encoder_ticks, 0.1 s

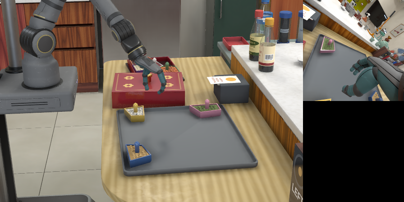R joints -36 25 -68 122 57 17 -36, 456 -194 129, 1 0 -100, 80 -60 1, 40, tips 13 13 104, 20 66 105, 5 66 105. Torso joints 476. Base. Camera 338 -1766 745, 6 92 -39, 100 -8 -1
1636,2334,1273,3436,2699,2245,1643,40,13,13,104,20,66,105,5,66,105,476,0,0,2048

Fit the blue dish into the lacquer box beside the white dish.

1686,2500,1201,3365,2702,2323,1851,40,13,13,104,20,65,105,5,66,105,476,0,0,2048
